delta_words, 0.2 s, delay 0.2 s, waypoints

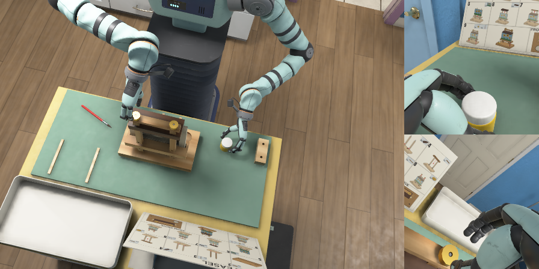R -117 958 493, 0 100 0, -45 0 -89, 35, tips 12 16 104, 20 63 106, 5 63 105. L 210 1269 526, -63 71 -33, -46 0 89, 50, tips 13 -8 104, 20 -69 105, 6 -71 105. Base. Camera 1312, 8 91 40, 100 -9 0

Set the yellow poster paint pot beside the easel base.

R right 1 tipnear 1t500499500i501501500m500500500 L right 0 close 13t500493500i500502500m500509500 B500500500
